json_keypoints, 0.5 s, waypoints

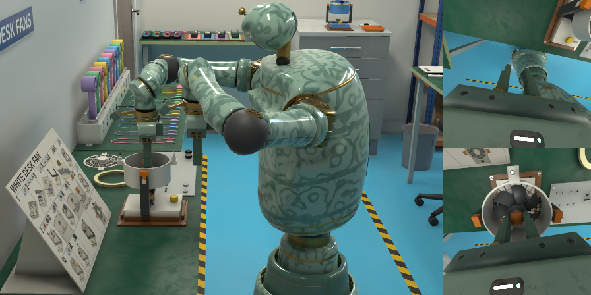R 479 -38 159, 0 1 -100, -1 -100 -1, 26. L 367 184 242, -1 -1 -100, -18 -98 1, 26. Base. Camera 577 1683 807, -17 -93 -33, -98 17 1
{"right": {"points": [478.8, -38.6, 279.0, 479.1, -14.7, 159.1, 478.6, -61.1, 158.9]}, "left": {"points": [367.5, 184.8, 361.8, 362.4, 161.4, 242.0, 370.8, 206.7, 241.7]}, "base": [0.0, 0.0, 0.000]}

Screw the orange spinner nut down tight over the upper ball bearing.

{"right": {"points": [480.3, -39.2, 277.8, 489.3, -35.2, 157.8, 471.3, -43.8, 157.8]}, "left": {"points": [368.0, 184.5, 361.8, 362.8, 161.1, 241.9, 371.2, 206.4, 241.6]}, "base": [0.0, -0.1, 0.000]}
